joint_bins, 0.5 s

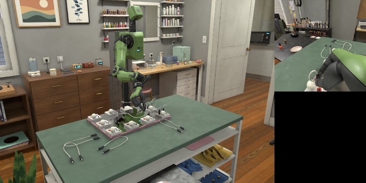R joints 32 39 61 -58 91, 627 -595 939, 59 -3 -81, 0 -100 4, 1, tips 13 35 124, 16 58 126, 7 45 64, -10 43 57. Torso joints 732. Base. Camera 1378 -1555 1415, -61 74 -29, 77 63 -2

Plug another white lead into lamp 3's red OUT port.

129 128 127 129 128 0 128 128 128 128 128 128 128 128 128 128 128 128 128 128 128 128
